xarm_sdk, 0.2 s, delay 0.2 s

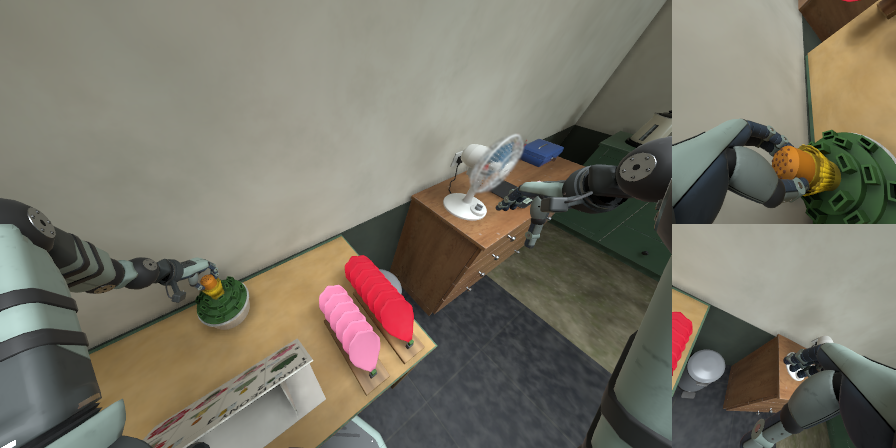R 454 -329 521, 0 0 -100, 100 0 0, 81, tips 13 -10 103, 18 89 104, 3 90 105, -11 90 102. L 483 410 214, -1 1 -100, -94 35 1, 29, tips 12 -20 104, 20 -62 105, 5 -61 105, -8 -34 50. Base. Camera 136 6 825, 71 2 -71, 3 -100 0
right.set_servo_cartesian([453.8, -329.5, 521.4, -179.9, 0.1, 90.0])
right.set_gripper_position(850)
right.move_thumb(12.5, -10.3, 103.3)
right.move_index(17.8, 89.0, 104.3)
right.move_middle(3.3, 89.6, 105.3)
right.move_ring(-10.6, 89.9, 102.2)
left.set_servo_cartesian([482.7, 410.5, 214.2, 179.5, 0.3, -110.5])
left.set_gripper_position(306)
left.move_thumb(12.3, -19.6, 104.3)
left.move_index(20.0, -61.6, 105.1)
left.move_middle(4.7, -60.8, 105.4)
left.move_ring(-8.4, -33.6, 50.0)
base.move(0.0, 0.0, 0.0)

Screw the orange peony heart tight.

right.set_servo_cartesian([454.0, -330.1, 521.0, -179.9, 0.0, 90.0])
left.set_servo_cartesian([483.9, 407.3, 214.8, 180.1, -0.2, -153.3])
left.set_gripper_position(147)
left.move_thumb(14.3, -39.0, 98.6)
left.move_index(18.8, -51.0, 102.7)
left.move_middle(4.8, -49.9, 101.9)
left.move_ring(-8.4, -34.1, 48.9)
